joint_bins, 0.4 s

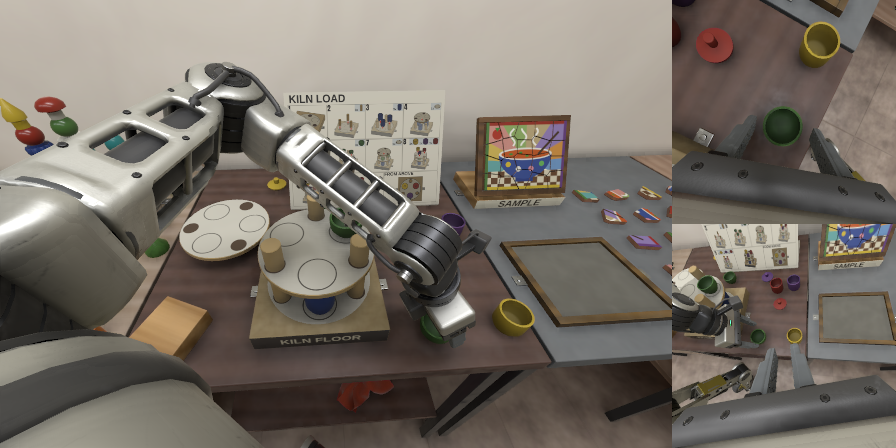R joints 112 73 -94 130 -79 59 9, 399 -166 275, 41 50 -77, 77 -64 -1, 19. L joints 93 26 -113 118 -119 58 63, 392 15 59, 29 -24 -92, -64 -77 0, 75. Torso joints 373. Base. Head 32 43. Camera 111 44 472, 63 39 -68, 53 -85 0

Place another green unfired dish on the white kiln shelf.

128 128 128 128 128 128 128 45 116 124 124 118 116 122 128 173 128 128 128 128 128 128
